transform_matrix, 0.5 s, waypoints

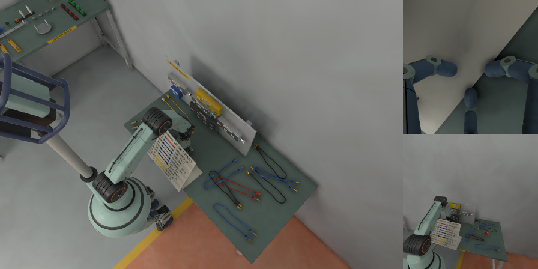R 414 37 766, -29 2 -96, 95 -7 -29, 40, tips 0 -28 132, 24 14 132, -24 14 132. Base. Camera 117 -507 2278, 28 32 -90, 71 -70 -2
matrix: 0.070 0.953 -0.293 0.414 0.998 -0.068 0.019 0.037 -0.002 -0.294 -0.956 0.766; gripper: 0.040; thumb: 0.000 -0.028 0.132; index: 0.024 0.014 0.132; middle: -0.024 0.014 0.132
base: 0.000 0.000 0.000

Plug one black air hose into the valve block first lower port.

matrix: 0.070 0.952 -0.297 0.398 0.998 -0.067 0.019 0.039 -0.002 -0.297 -0.955 0.766; index: 0.025 0.014 0.132; middle: -0.025 0.014 0.132
